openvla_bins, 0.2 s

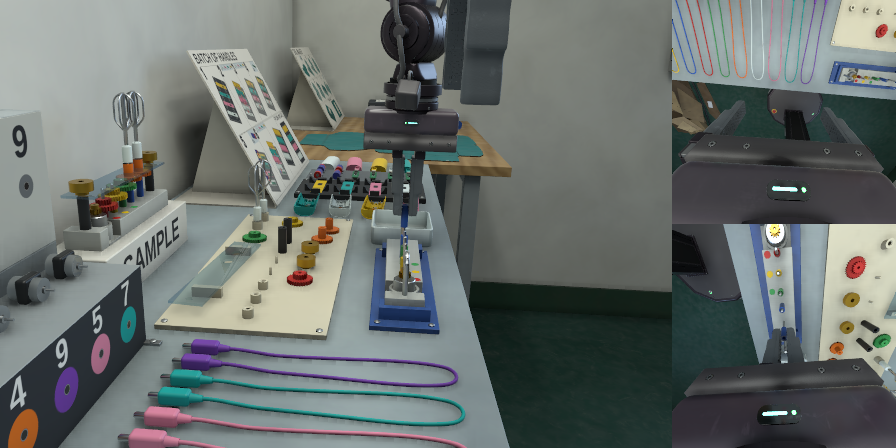R 88 -24 756, -3 96 29, -100 -5 8, 8. L 84 -94 382, -2 96 29, 9 -29 95, 110. Base. Camera 1082, 2 -96 -29

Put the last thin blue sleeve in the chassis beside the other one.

128 137 131 128 128 128 13 128 128 128 128 128 128 255 128 128 128
